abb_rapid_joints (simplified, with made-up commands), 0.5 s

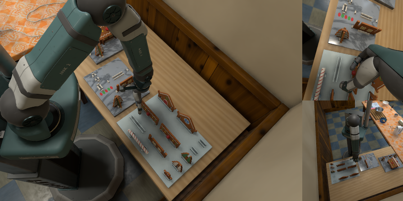R joints -30 42 125 14 -68, 372 149 141, 7 -60 -80, -11 79 -60, 24, tips 16 8 124, 20 49 107, 6 44 68. Torso joints 827. Base. Camera 340 -249 998, 10 45 -89, 100 -5 8
MoveAbsJ [-29.8,42.0,124.6,13.9,-67.6], v10, fine, tool0;
g_MoveTo 23.7;
Set_thumb [15.7,7.9,124.4];
Set_index [19.6,49.4,106.7];
Set_middle [6.4,43.8,68.1];
Set_torso [826.5];
Set_base [0.0,0.0,0.0];

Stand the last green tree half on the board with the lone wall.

MoveAbsJ [-7.2,48.7,106.7,24.6,-56.0], v400, fine, tool0;
g_MoveTo 23.1;
Set_thumb [15.0,7.9,124.1];
Set_index [19.4,49.7,106.7];
Set_middle [6.2,43.8,68.7];
Set_base [-0.1,0.0,0.0];
